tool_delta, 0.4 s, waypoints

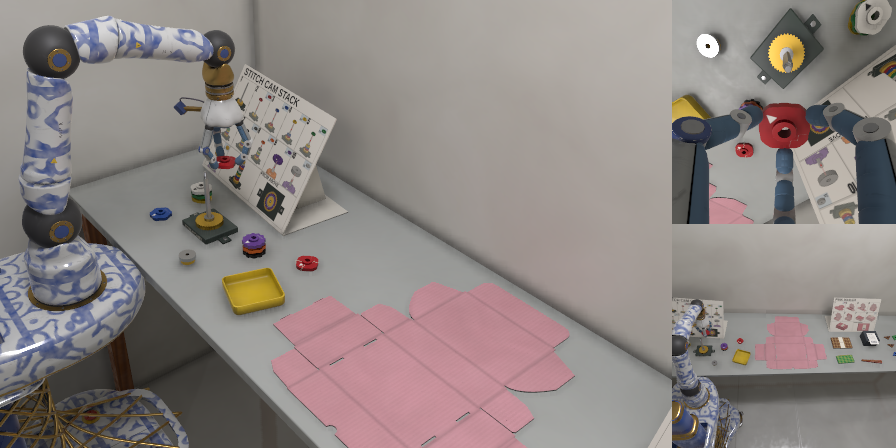R -236 744 1426, 0 100 0, 59 0 81, 46, tips 0 -31 146, 27 16 146, -27 16 146. Base. Camera 1719, 1 54 84, 100 -2 0

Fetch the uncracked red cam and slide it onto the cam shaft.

R545476518500500500485t500505499i494496498m506496498 B500500500
